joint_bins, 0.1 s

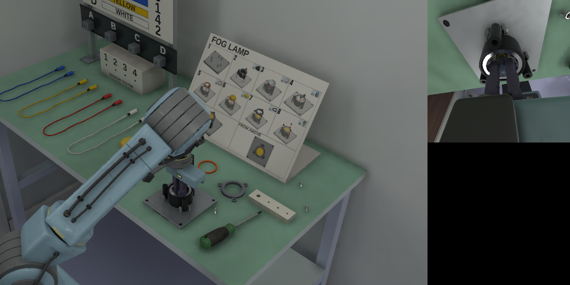R joints 31 45 53 113 -67 57 37, 525 45 849, 0 -3 -100, 0 -100 3, 10. Torso joints 461. Base. Camera -241 -696 1807, 62 51 -60, 66 -75 5

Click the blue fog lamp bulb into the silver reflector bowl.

128 128 128 128 128 128 128 20 128 128 128 128
